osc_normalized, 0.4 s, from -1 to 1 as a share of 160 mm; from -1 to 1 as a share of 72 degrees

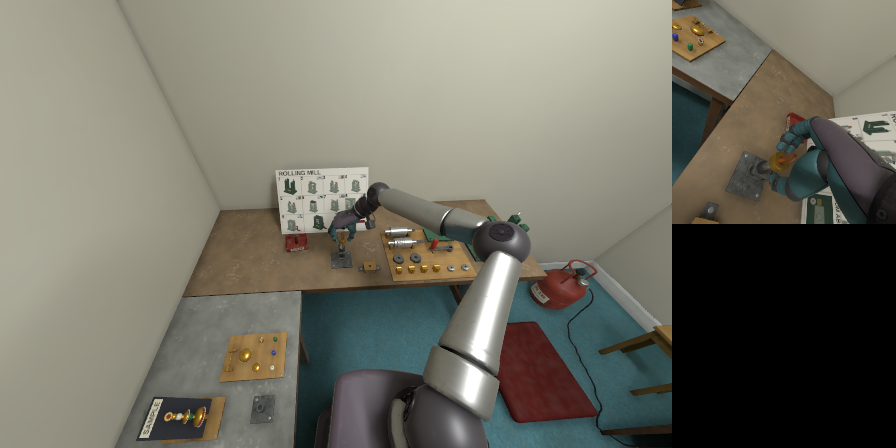R 587 209 959, 1 -1 -100, -6 100 -1, 34, tips 15 23 124, 24 71 125, 7 72 125, -10 40 66, -21 39 59. Base. Camera 24 163 1611, 70 9 -71, 13 -99 0

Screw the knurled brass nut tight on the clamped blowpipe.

[0.004, 0.010, -0.002, 0.000, 0.001, 0.584, 0.48, 0.001, 0.031, 0.000, 0.000, -0.023, -0.002, 0.000, -0.032, 0.000, 0.000, 0.000, 0.000, 0.000, 0.000, 0.000, 0.000, 0.000, 0.000]
